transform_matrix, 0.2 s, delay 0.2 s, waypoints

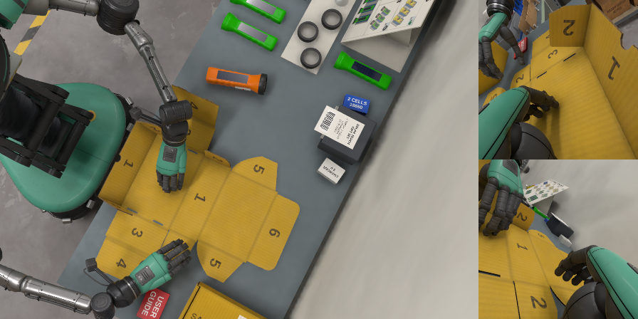R 678 -162 41, 24 44 -86, 40 76 50, 62, tips 15 8 125, 21 85 125, 4 86 125, -12 86 122, -27 88 109. L 569 43 15, 2 -1 -100, -20 98 -2, 96, tips 15 9 124, 21 -101 125, 3 -107 124, -13 -102 122, -28 -99 105. Base. Camera 829 -69 1339, -7 16 -99, 91 42 0
right matrix: -0.884 0.403 0.237 0.678 0.468 0.764 0.444 -0.162 -0.002 0.503 -0.864 0.041; gripper: 0.062; thumb: 0.015 0.008 0.125; index: 0.021 0.085 0.125; middle: 0.004 0.086 0.125; ring: -0.012 0.086 0.122; little: -0.027 0.088 0.109
left matrix: -0.980 -0.196 0.016 0.569 -0.197 0.980 -0.013 0.043 -0.013 -0.015 -1.000 0.015; gripper: 0.096; thumb: 0.015 0.009 0.124; index: 0.021 -0.101 0.125; middle: 0.003 -0.107 0.124; ring: -0.013 -0.102 0.122; little: -0.028 -0.099 0.105
base: 0.000 0.000 0.000

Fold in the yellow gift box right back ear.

right matrix: -0.884 0.405 0.234 0.680 0.468 0.764 0.444 -0.143 0.001 0.502 -0.865 0.035; gripper: 0.053; thumb: 0.016 0.009 0.125
left matrix: -0.981 -0.192 0.000 0.569 -0.192 0.981 -0.004 0.045 0.001 -0.004 -1.000 -0.001; gripper: 0.094; thumb: 0.016 0.006 0.125; index: 0.021 -0.101 0.126; middle: 0.003 -0.104 0.126; ring: -0.012 -0.102 0.122; little: -0.028 -0.101 0.105
